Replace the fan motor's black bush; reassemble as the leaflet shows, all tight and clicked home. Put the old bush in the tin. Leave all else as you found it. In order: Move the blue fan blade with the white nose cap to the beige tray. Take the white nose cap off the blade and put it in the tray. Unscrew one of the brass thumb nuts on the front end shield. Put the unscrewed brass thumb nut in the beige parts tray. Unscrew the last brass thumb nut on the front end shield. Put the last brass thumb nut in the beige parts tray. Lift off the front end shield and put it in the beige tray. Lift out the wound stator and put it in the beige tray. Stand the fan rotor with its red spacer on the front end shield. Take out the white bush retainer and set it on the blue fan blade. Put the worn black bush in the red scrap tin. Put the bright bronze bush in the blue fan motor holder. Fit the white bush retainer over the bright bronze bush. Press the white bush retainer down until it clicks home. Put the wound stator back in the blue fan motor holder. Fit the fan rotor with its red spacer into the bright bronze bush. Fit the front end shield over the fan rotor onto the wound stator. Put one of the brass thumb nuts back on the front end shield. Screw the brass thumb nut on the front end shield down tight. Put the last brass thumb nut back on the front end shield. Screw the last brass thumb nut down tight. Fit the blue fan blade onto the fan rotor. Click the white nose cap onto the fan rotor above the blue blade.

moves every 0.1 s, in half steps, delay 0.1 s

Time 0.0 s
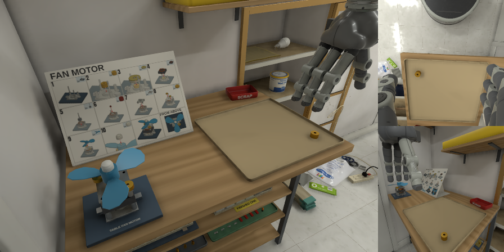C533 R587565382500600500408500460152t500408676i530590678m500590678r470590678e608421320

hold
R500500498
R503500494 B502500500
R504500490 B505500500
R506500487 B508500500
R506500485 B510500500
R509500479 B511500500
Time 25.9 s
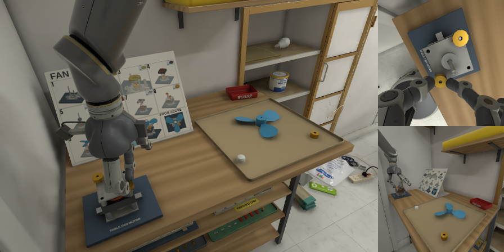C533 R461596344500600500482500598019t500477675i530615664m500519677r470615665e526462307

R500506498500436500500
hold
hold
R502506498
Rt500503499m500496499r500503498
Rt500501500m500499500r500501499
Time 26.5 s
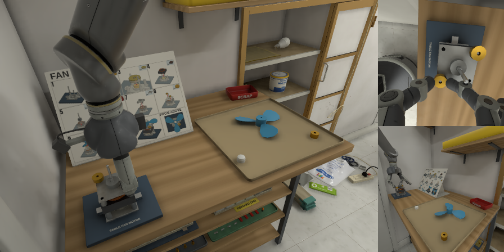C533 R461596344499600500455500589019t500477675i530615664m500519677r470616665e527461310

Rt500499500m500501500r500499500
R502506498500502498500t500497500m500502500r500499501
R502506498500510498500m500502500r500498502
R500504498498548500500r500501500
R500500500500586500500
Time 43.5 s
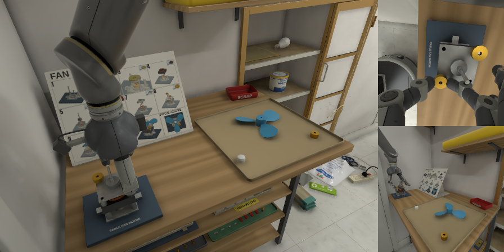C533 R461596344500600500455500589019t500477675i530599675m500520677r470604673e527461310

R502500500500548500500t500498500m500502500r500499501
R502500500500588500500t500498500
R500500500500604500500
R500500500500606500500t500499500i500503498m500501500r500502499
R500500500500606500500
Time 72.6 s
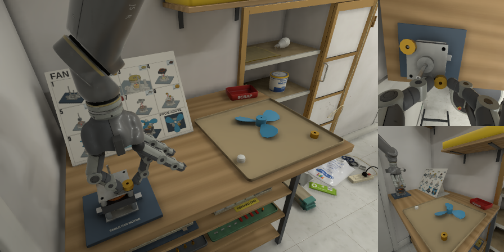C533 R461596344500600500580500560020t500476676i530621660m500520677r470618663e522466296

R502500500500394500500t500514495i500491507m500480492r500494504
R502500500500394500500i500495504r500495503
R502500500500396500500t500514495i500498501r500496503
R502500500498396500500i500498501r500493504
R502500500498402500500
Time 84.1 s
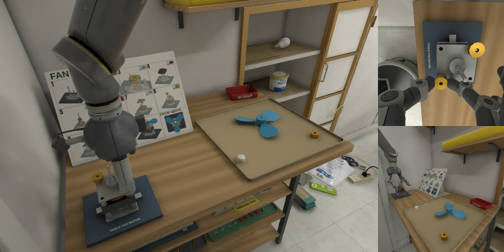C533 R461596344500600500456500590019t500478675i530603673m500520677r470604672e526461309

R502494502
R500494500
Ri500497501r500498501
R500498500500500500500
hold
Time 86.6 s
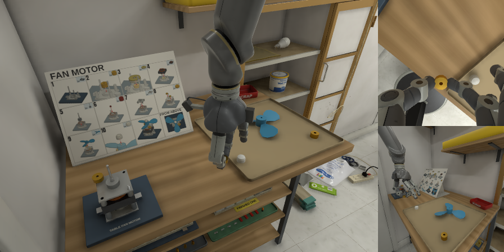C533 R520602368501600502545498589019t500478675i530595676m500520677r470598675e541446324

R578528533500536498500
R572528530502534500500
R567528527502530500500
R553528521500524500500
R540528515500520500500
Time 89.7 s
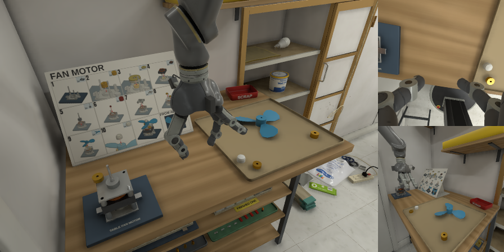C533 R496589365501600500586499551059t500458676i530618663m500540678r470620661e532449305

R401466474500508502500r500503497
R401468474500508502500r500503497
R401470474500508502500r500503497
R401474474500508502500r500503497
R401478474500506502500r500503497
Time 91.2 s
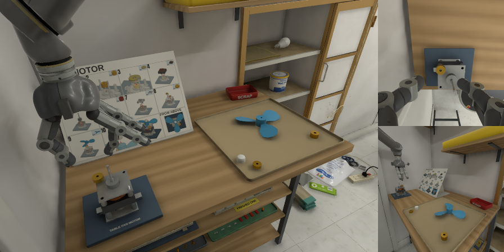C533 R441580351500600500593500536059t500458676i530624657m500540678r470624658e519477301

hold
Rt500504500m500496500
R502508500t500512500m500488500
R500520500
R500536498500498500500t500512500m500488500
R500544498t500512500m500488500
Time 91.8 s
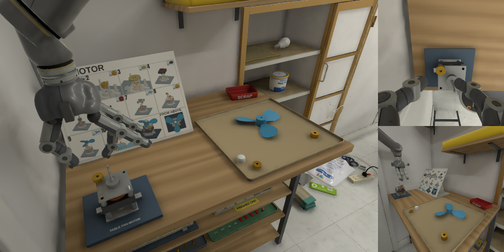C533 R441584351500600500593500537040t500467676i530624657m500530678r470624658e518479302

R500548500t500505500m500497500
R500546500500500500500t500505499i500499501m500493498r500499500
R502538500t500502500i500500499m500497500r500501499
R502524500t500504500m500496500
R500510500
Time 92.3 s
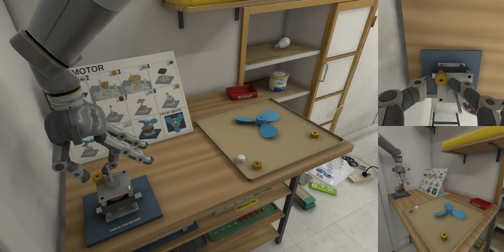C533 R441595351500600500593500537022t500476675i530623659m500521677r470621660e517486303

Rt500502499i500503498m500495498r500503497
Rt500508497i500501499m500485494r500499501
Rt500514495i500497502m500476490r500495504
Rt500515494i500492506m500475490r500492506
Rt500515494i500492506r500491507
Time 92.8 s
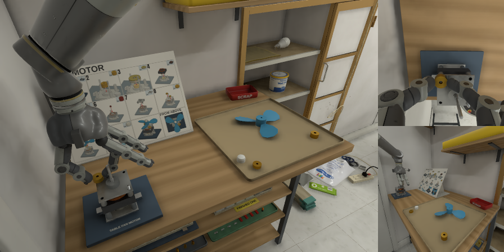C533 R441596351500600500593500537019t500478675i530619661m500520677r470619662e517486303

Ri500492506r500492506
Rt500512496i500492505m500481493r500492505
Rt500508498i500492505m500486496r500496503
Rt500504499m500492498r500499500
Rt500502500i500499500m500494499
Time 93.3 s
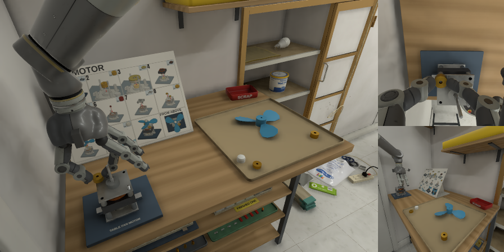C533 R441596351500600500593500537019t500478675i530607670m500520677r470609670e517486303

R500504500500492500500i500504498r500507495
R500504500500454500500t500503499i500506496m500493498r500510492e500502502
R500504498500414500500t500504499m500491497
R500504498500394500500t500505498m500490496
R500504500500390500500t500506498i500499500m500489496r500505496
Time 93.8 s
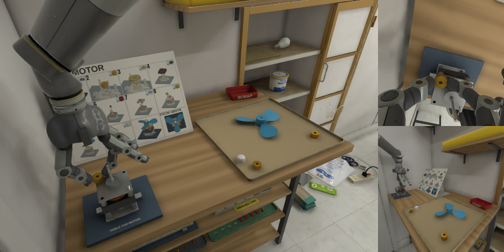C533 R441596351500600500568500574020t500477675i530611667m500521678r470612667e518485305

R500504500500392500500
R500504498500392498500t500507498i500497502m500488496r500504497
R500504498500392498500t500508497m500486495r500503498
R502504500500398500500t500509497i500497503m500485495r500502498
R502504500498438500500
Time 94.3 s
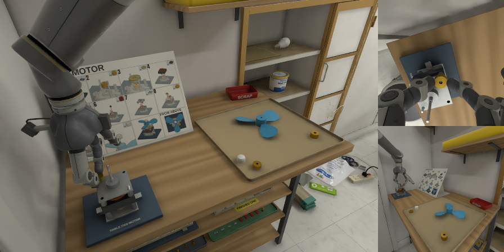C533 R441596351500600501472499596019t500477675i530609668m500520677r470613667e520482311

R502504500498478500500t500510497i500496503m500483494r500499500
Rr500495503
Ri500498501m500484494r500493505
Rt500507498m500488496r500495503
R502504498500502498500t500502499i500501500m500496499r500501499
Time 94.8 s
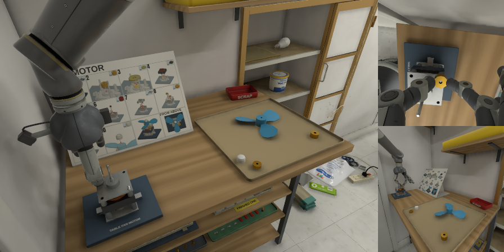C533 R441596351499600500454500589019t500478675i530605671m500520677r470609669e520482312

Rt500499500i500501499m500501500r500505497
R500504498500502500500t500498500m500502500
R502504500500510500500t500498500m500502500r500503498
R502504500500548500500t500498500
R500502500500586500500i500501500
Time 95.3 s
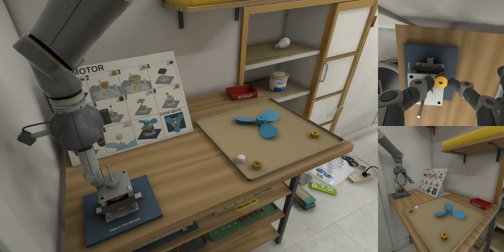C533 R441596351500600500458500591024t500475675i530606671m500522677r470613666e520482312

R500500500500602500500
R500498498500606500500i500501500r500501499
R500498500500606500500
R500500500500606500500i500505496r500504497
R502500500500606500500
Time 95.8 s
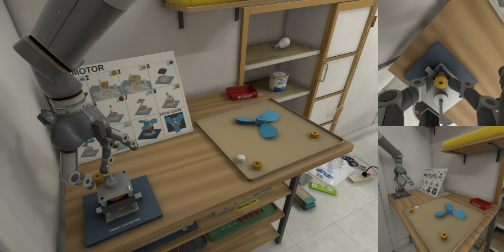C533 R441596351500600500557500582025t500474675i530607670m500523678r470614666e518485306

R500500500500598500500i500505496m500501500
R500500500500560500500t500499500i500509494r500505496
R500500500i500509494r500505496
Ri500508494m500501500r500506495
R500500500502500500500i500505495
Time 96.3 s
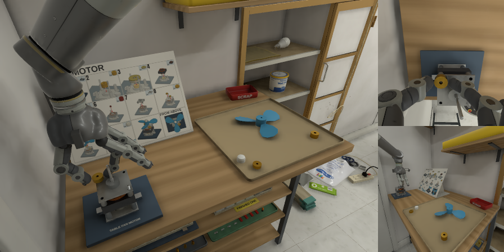C533 R441596351500600500593500537027t500474675i530619662m500524678r470620661e517487303

Ri500504496r500503497
Rr500502498
Rt500503500i500506495m500497500
R502500500500498500500t500504500m500496500r500501499
hold
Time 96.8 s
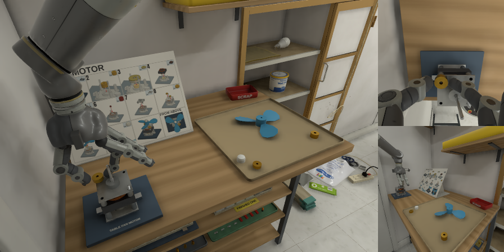C533 R441596351500600500593500537027t500474675i530620661m500524678r470624657e517487303

Rt500499500m500496500
R500500500498498500500t500505498i500499500m500491497r500498502
Rt500512495i500495504m500480492r500496504
R500500500500490500500t500519493i500492507m500473488r500493506
R500498498502452500500i500492506r500492506
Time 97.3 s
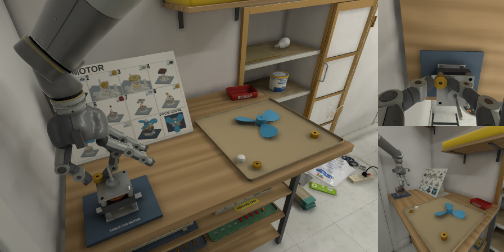C533 R441596351500600500592500539020t500477675i530618663m500520677r470622659e517487303

R500498500500414500500i500494504r500492506e505492509
R500498500500398500500i500495504m500473488r500492506
R502498500500394500500i500493505r500492505
R502498500500394500500i500492505r500492505
R500500500500396500500i500496502r500492505
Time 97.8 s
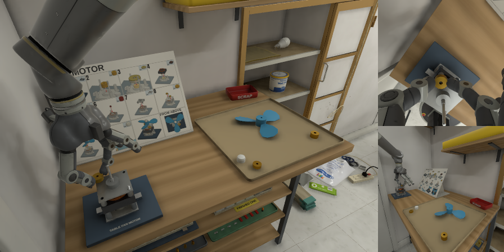C533 R441596351500600500531500595019t500478675i530609670m500520677r470610668e519484308

R500498500500396500500r500492505
R502498500500402500500i500498501r500492505
R500500500500440500500i500495503r500491504
hold
R502498500500498500500
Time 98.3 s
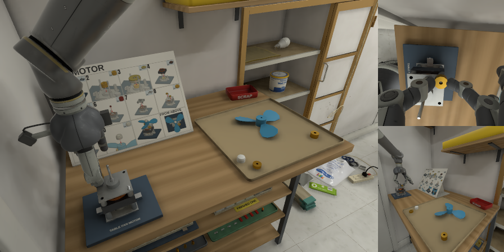C533 R441596351500600500455500589019t500478675i530602673m500520677r470598675e520482312

hold
hold
hold
R500500500
Rt500508497m500486495
R502498500500502500500t500501500m500499500
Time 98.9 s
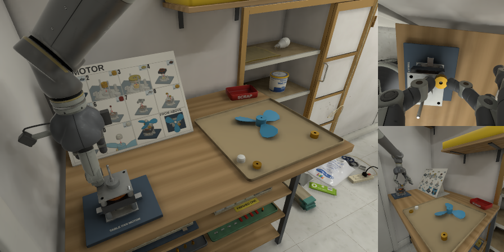C533 R441596351500600500455500589019t500478675i530600674m500520677r470595676e520482312

R502500500500528500500t500498500m500501500
R500500500500570500500t500498500m500502500
R500500500500598500500
R500500500500604500500i500502499m500501500r500502499
R500500500500606500500
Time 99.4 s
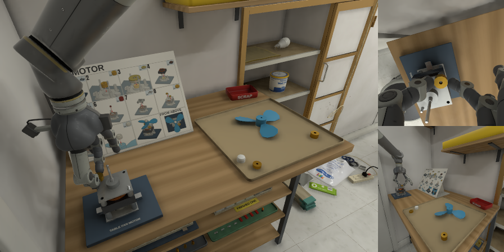C533 R441596351500600500510500600025t500475675i530600674m500523678r470595675e519484308

R500498500500608500500
R500500500500606500500
R500500500500606500500
R500500500500582500500i500503498r500504498
R502500500502536500500
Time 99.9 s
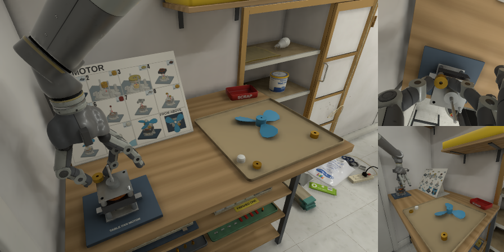C533 R441596351500600500590500545025t500475675i530602674m500523678r470597675e517487304

R502500500502508500500i500504498r500505498
R500500500500500500500
R500500500
hold
R500498498500498500500t500503501i500518486m500496500r500522485
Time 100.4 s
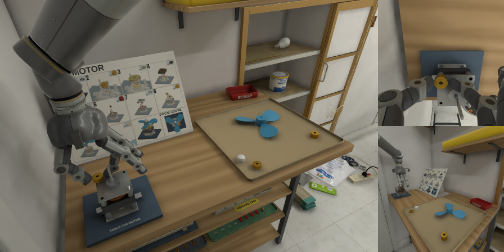C533 R441596351500600500593500536025t500475675i530607671m500523678r470603672e517487303

R500498498500496500500
R500500500500496500500t500503501m500496500
Rt500501500m500496499
R502500500500474500500t500506497i500499501m500488495r500499501
R502500500500430500500t500512495i500494505m500480492r500494505e501496506
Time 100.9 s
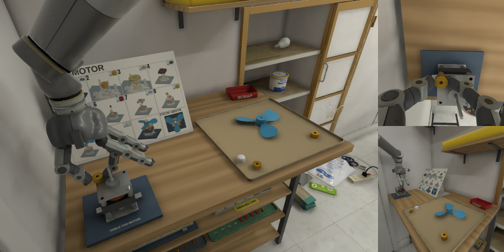C533 R441596351500600500591500541022t500476676i530624658m500522678r470624658e517486303

R500500500500402500500t500513494i500491508m500479491r500491508
R500498500500394500500t500514495i500491507m500479492r500491507
R500498500500394500500i500492506r500492506
R500500500500394500500i500493505r500493505
R500498500500394500500i500497502r500497502
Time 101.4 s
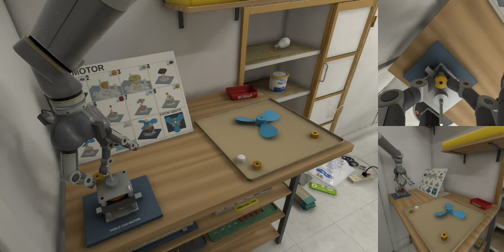C533 R441596351500600500530500595019t500478675i530612668m500520677r470612668e518484307

R500498500500396500500
R500500500500420500500
R500500500500462500500
hold
hold
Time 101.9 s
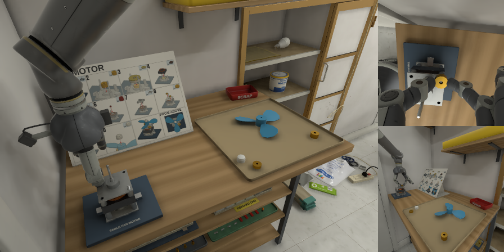C533 R441596351500600500454500589019t500478675i530606672m500520677r470606672e520482312

Rt500509497i500502499m500484494r500502499
R500500498500510500500t500503499i500501500m500494498r500501500
R500500498500548500500t500499500m500501500
R500500498500588500500t500498500m500502500
R500500500500604500500t500497500m500502500
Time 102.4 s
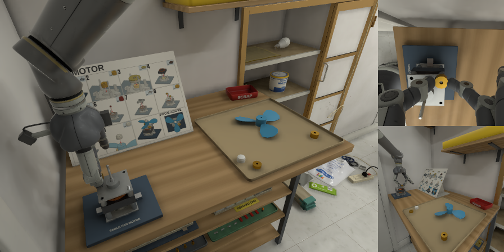C533 R441596351500600500478500598022t500477675i530606672m500522678r470606672e519483310

R500500500500606500500t500498500
R500500500500606500500
R500498500500606500500i500504497r500504497
R502500500500606500500
R500500500500598502500i500506496r500506496
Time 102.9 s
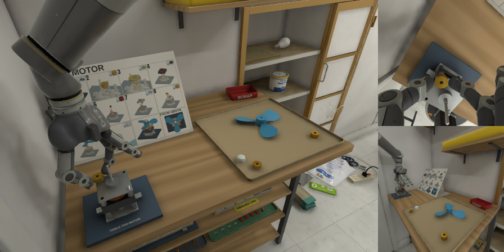C533 R441596351500600500573500569026t500475675i530605672m500524678r470605672e518486304

R500500500500562500500t500499500m500501500
Ri500514490r500514490
Ri500509493r500509493
Rt500499500
Rt500503500i500510492m500496500r500510492
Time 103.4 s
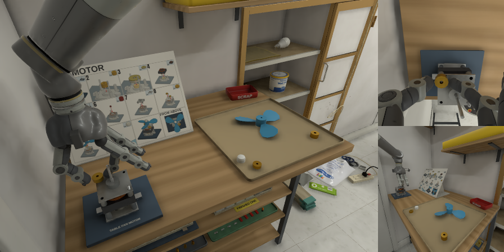C533 R441596351500600500593500537027t500474675i530615665m500525678r470615665e517487303

R502500502
R502500502502498500500m500495500
Rt500500501m500501500
R500500500500490500500t500504499i500502498m500493498r500502498
R500500500500452500500t500509497i500497502m500485494r500497502
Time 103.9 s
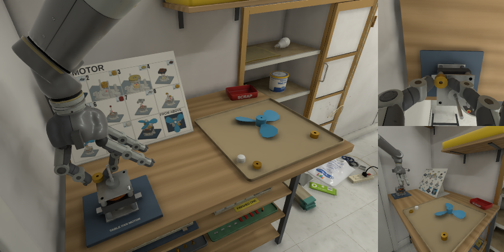C533 R441596351500600500592500539024t500475676i530623659m500522678r470623659e517487303

R500500500500414500500t500514495i500493506m500478491r500493506
R500498500500398500500i500492507r500491507e504490515
R500498500498394500500t500513495i500493505m500479492r500493505
R500498500498394500500i500494504r500494504
R500498500500394500500i500494504r500494504
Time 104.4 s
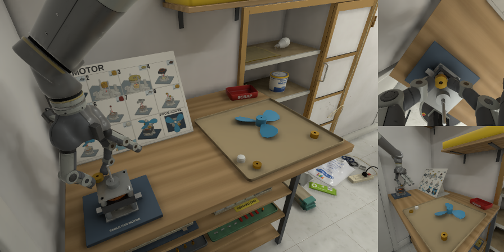C533 R441596351500600500531500595020t500477675i530612668m500521677r470612668e519484308

R500498500500394500500i500494504r500493504
R500498500500402500500
R500498500500440500500i500496502r500495503
Rr500495503
R500500498500498500500
